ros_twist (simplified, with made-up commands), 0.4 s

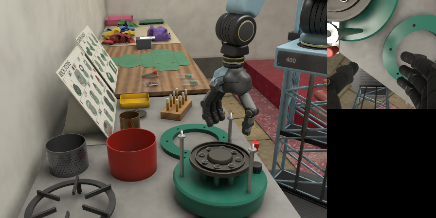R 532 -81 120, 0 -1 -100, -4 -100 1, 85, tips 0 -61 176, 30 47 178, 0 48 178, -30 47 178. Base. Camera 1301 381 540, -66 -64 -39, -68 73 -3

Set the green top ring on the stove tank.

twist: {linear: {x: -0.013, y: -0.053, z: -0.096}, angular: {x: 0.01, y: 0.01, z: 0.21}}
gripper: {position: 0.062}
thumb: {thumb_x: 0.000, thumb_y: 0.027, thumb_z: 0.000}
index: {index_x: 0.000, index_y: -0.010, index_z: 0.000}
middle: {middle_x: 0.000, middle_y: -0.009, middle_z: 0.000}
ring: {ring_x: 0.000, ring_y: -0.010, ring_z: 0.000}
cmd_vel: {linear: {x: 0.000, y: 0.000}, angular: {z: 0.000}}
